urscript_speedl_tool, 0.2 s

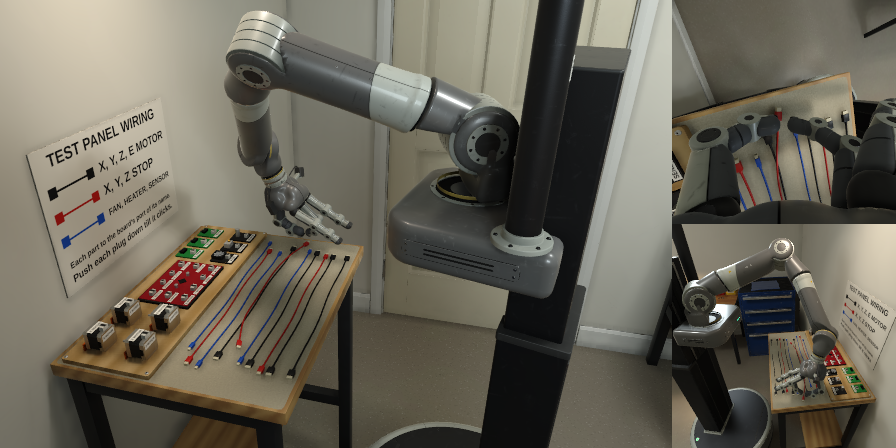R -86 658 1238, 37 92 14, 81 -25 -53, 8, tips 0 -17 158, 30 122 160, 0 15 160, -30 124 157. Base. Camera 694, 0 45 89, 100 1 0

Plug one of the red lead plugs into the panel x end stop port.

speedl(in_tool([-0.004, 0.010, -0.022, 0.37, -0.19, -0.50]), a=5)
rq_move(241)
set_thumb([0.000, 0.000, 0.000])
set_index([0.000, 0.000, 0.000])
set_middle([0.000, 0.000, 0.000])
set_ring([0.000, 0.000, 0.000])
set_base([0.000, 0.000, 0.00])
